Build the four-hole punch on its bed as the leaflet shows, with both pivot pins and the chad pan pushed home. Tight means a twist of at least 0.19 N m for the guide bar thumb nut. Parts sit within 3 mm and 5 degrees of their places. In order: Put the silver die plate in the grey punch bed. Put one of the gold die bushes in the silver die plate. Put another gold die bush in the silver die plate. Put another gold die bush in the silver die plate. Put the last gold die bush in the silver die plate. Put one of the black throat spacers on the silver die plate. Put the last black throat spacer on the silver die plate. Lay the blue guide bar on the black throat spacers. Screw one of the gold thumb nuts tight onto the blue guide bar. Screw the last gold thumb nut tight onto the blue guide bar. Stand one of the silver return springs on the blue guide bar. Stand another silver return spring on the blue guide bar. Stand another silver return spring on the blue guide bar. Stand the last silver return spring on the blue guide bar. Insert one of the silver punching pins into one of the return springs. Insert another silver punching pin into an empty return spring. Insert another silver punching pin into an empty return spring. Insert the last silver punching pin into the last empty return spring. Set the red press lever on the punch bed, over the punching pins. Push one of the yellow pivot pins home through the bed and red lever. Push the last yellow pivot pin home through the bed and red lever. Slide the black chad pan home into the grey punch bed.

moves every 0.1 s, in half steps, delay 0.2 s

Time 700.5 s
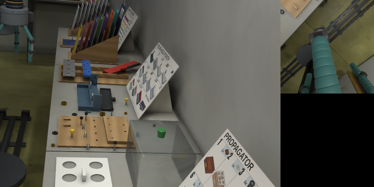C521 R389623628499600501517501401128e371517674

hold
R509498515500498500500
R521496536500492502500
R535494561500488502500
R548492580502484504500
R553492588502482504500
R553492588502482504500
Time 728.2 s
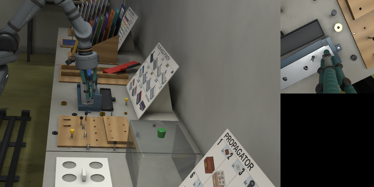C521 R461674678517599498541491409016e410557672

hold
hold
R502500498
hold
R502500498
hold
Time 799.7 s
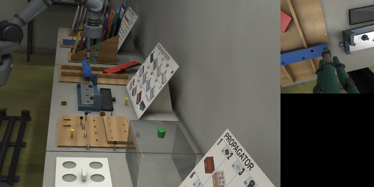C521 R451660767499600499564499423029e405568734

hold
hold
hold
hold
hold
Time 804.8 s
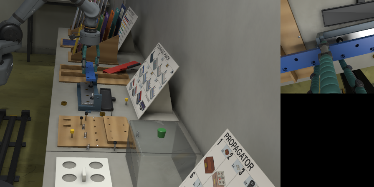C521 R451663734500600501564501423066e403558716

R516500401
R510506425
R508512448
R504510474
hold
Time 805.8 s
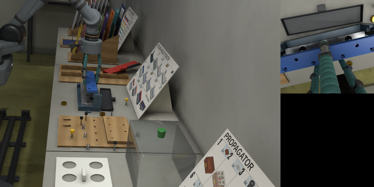C521 R455665708499600500564500423065e407557705

R500516500
R498512500500502500500
R500508500
hold
hold
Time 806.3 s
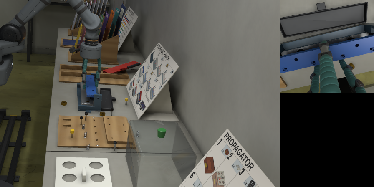C521 R455671707499600500563501423065e410560705

hold
R498508498
R498518498
R498516500
R500508500
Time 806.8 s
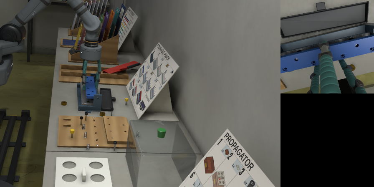C521 R455673707499600500564501423065e411560705

R500504500
hold
hold
hold
R500498498504498500500
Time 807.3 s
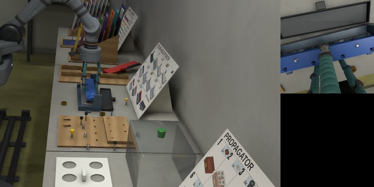C521 R455675707500600499563499423065e411561706

R500496496
hold
R500498496
hold
R500498498
hold
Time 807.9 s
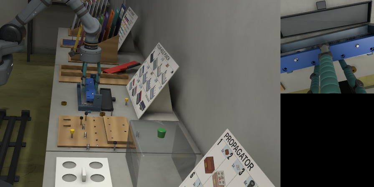C521 R455675707499600501564501423065e411561705

R500500498
hold
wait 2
R500502500
R500508500
R500508500
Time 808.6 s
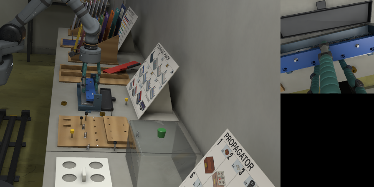C521 R455675707499600501564501423065e412561705

R500508500500500500510
R500504500500502500509
hold
R500500500500500500500
hold
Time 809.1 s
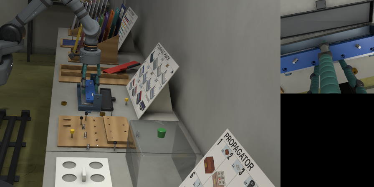C521 R455677707499600500564501423070e412562705

hold
hold
hold
R500486500
R502470498
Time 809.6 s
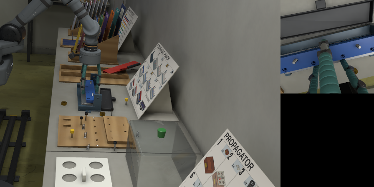C521 R455677707499600500564501423075e412562705

R507460487500506500500
R512460473500514500461
R521470458500524500500
R528480444500532502500
R531486436500536502500
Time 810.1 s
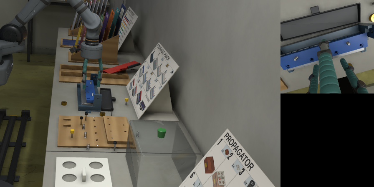C521 R458668702500600500555500417069e410558702

R533488436500534500500
R531488436500534500500
R531486438500534500500
R531486438498534500500
R531488438498536500500
